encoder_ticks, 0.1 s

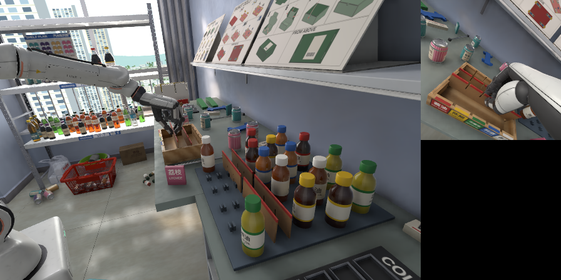R joints -18 4 103 -55 51 50, 669 99 929, 14 -6 -99, 91 -38 15, 0, tips 20 56 176, 33 75 178, 8 75 178, -14 61 80, -32 60 72. Torso joints 305. Base. Camera 290 -667 1219, 55 74 -39, 78 -63 -8
1843,2088,3219,1418,2632,2616,0,20,56,176,33,75,178,8,75,178,-14,61,80,-32,60,72,305,0,0,2048

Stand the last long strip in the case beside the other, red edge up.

1843,2090,3226,1412,2625,2628,0,21,79,167,31,63,174,8,65,172,-14,62,79,-31,60,73,305,0,0,2048
